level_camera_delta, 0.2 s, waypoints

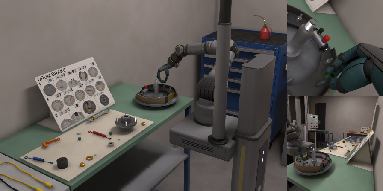R 93 727 1966, -1 100 -1, -95 -1 30, 8, tips 13 29 104, 20 48 105, 6 51 105. Base. Camera 1689, -1 38 92, 100 3 0

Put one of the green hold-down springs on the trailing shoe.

R504503502500500500492t501508498i500497500m500497498 B500500500
